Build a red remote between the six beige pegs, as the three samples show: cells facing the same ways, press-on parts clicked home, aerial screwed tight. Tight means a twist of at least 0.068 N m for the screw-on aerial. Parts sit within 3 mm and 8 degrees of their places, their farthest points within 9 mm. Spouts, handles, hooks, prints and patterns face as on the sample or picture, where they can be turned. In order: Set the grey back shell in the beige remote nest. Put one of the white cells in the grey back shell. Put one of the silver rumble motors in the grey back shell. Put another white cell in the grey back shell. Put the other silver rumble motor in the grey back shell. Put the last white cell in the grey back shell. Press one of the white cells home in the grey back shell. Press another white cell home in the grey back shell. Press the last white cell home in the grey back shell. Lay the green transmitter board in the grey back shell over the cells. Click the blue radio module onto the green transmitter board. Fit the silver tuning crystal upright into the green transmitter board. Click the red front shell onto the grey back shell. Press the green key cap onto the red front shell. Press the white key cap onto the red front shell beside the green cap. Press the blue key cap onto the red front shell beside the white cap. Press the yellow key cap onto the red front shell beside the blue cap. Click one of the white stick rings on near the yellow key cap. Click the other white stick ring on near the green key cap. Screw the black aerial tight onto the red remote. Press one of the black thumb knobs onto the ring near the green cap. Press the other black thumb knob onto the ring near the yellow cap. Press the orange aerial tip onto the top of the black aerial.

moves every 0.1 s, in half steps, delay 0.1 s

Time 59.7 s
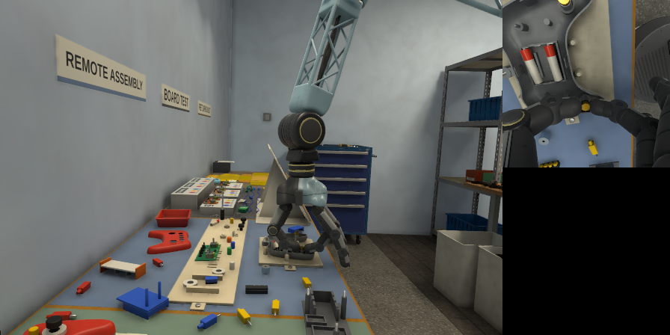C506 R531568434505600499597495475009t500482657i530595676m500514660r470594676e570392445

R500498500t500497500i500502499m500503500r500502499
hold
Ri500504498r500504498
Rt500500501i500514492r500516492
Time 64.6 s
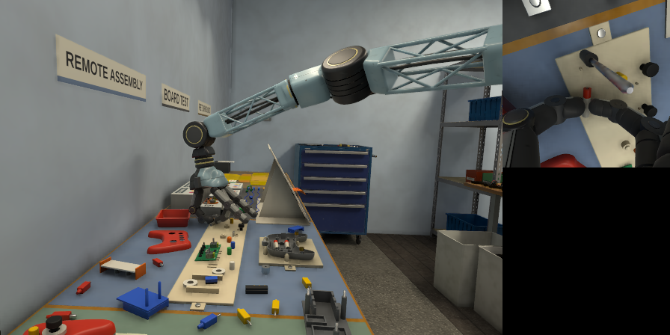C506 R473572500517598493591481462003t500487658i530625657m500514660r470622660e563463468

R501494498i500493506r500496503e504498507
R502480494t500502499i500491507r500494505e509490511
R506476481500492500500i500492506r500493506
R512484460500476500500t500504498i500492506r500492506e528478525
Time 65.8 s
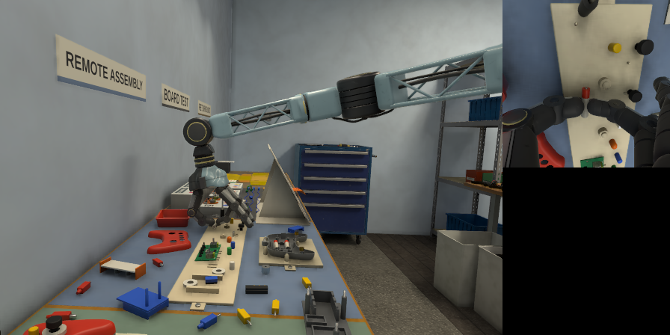C506 R477569488519598497597481486002t500485658i530599675m500511660r470603673e576477479

Ri500497501r500498501
hold
hold
R501504496500504500500i500498501m500495498r500498501
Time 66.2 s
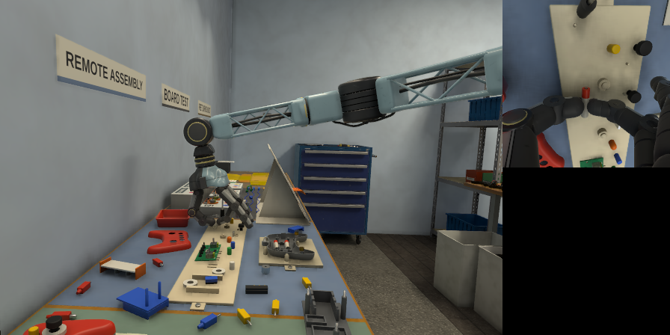C506 R477569488519598498597481486002t500485658i530596676m500511660r470601674e576477478

R502510494500510500500
R502512494500510500500
R501510496499508502500
hold
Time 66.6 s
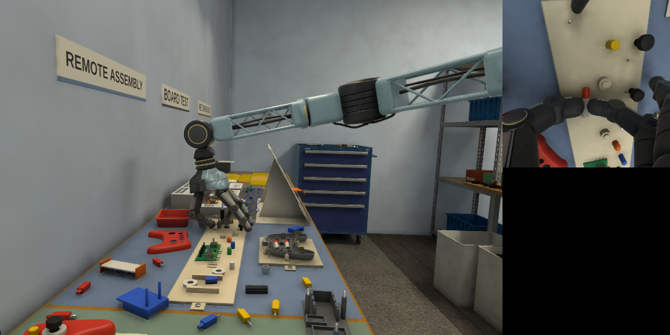C506 R477572487518598496596481480002t500485658i530595676m500511660r470600675e576478478

R502500499500502500500
R500500500
hold
hold
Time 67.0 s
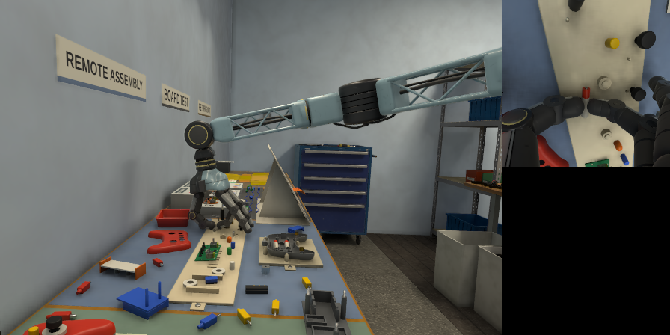C506 R477572487518598496596481480002t500485658i530594676m500511660r470600675e576478478

Rt500503498m500496498r500499500
Rt500501499m500499499
Rt500499500m500501500r500501500
Rr500501500
Rt500498500m500501500
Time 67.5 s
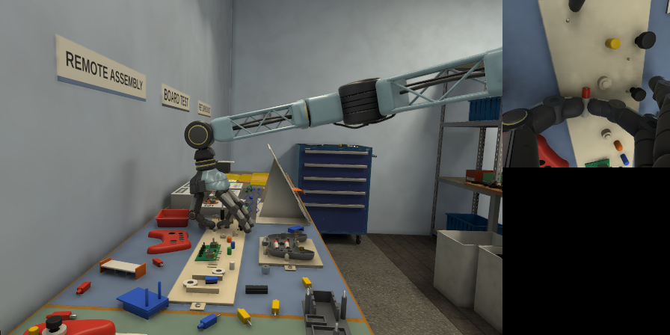C506 R477572487518598496596481480003t500485658i530594676m500512660r470600674e576478478

Rt500498500m500502500
Rt500496500m500504500
Rt500493500i500510495m500506500r500508495
Rt500493500i500519490r500513492
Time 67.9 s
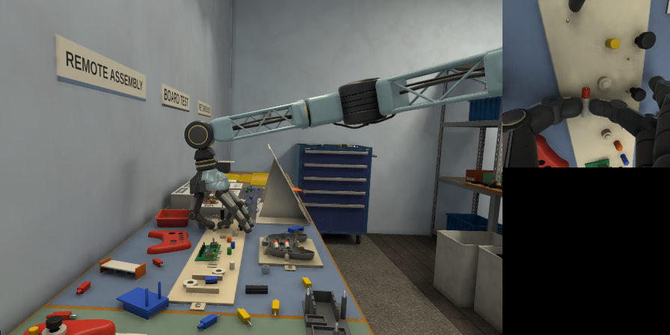C506 R477572487518598496596481480008t500483657i530595676m500514660r470600675e577478478

Rt500494501i500523486r500514491
Rt500495501i500518487r500513490
Ri500511491r500511491
Rt500497502i500508493r500510492
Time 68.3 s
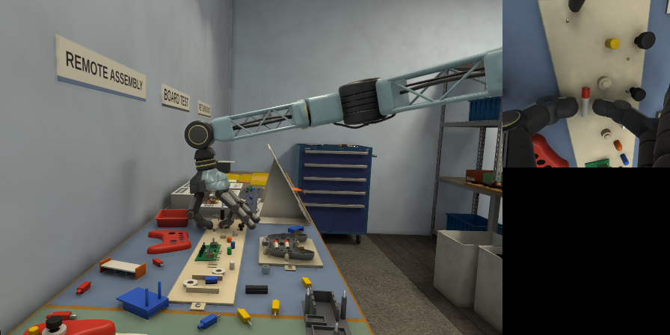C506 R477572487518598496596481480018t500477657i530617664m500518660r470617663e577478479

Rt500498502r500507494
R501500498t500499502
R501492498i500505496
R500482500500502500500t500500502r500501499
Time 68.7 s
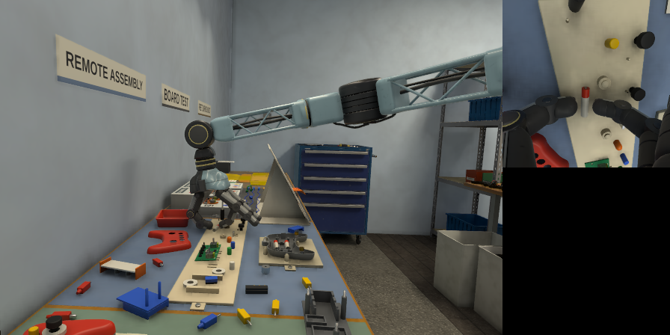C506 R477571487518598496596481479018t500476658i530620661m500518660r470623658e577478479

R500476500500510500500t500502500i500505496
R500476500500524500500t500500499i500502498m500503500e509498505
R500482500499548502500t500497499m500506500e518504510
R502488501501572504500t500493499i500501499m500509500e524506518
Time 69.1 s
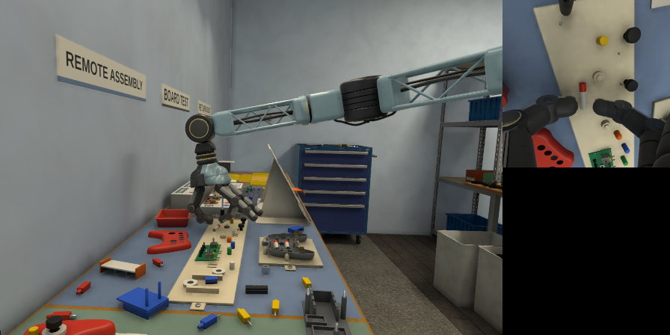C506 R477566487517598493591482463021t500476658i530623659m500521660r470624657e578477480

R502492501501584502500t500490500m500511500e526502518
R502494501501584502500i500503497e530504519
R500494500503582503500
R502494501503582503500e537504521
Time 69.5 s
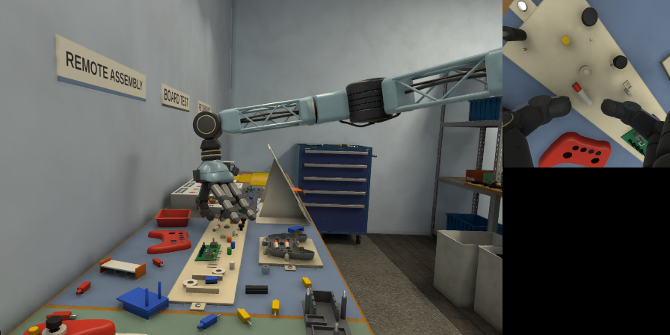C506 R477565487509599487555485418040t500467658i530623659m500531660r470624657e584477484

R502494501503582503500i500503497
R501496498502580501500
R501494498502576501500e525496516
R501502498502564501500
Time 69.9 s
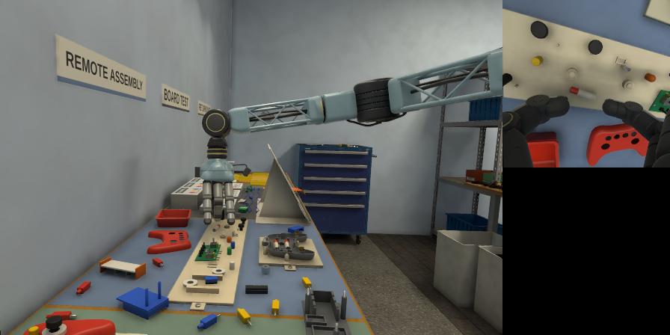C506 R477564487501599487508487401042t500466658i530622659m500531660r470624657e589476487

R502510501502548501500
R500508500502526501500e512510503
Re502510501
R501500498
